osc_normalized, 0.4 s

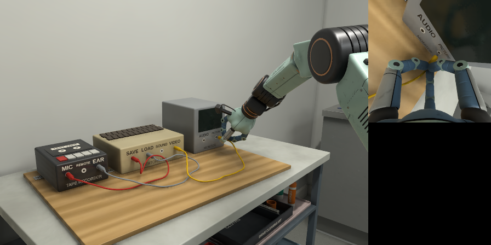R 672 -271 940, 68 0 -73, 29 -92 27, 1, tips 0 -10 133, 5 3 131, -9 6 133. Base. Camera -69 505 1256, 76 -61 -24, -63 -78 0

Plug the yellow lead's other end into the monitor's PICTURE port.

[0.039, -0.018, -0.033, 0.003, -0.016, 0.000, 1.00, 0.000, 0.000, 0.000, 0.000, 0.000, 0.000, 0.000, 0.000, 0.000, 0.000, 0.000, 0.000]
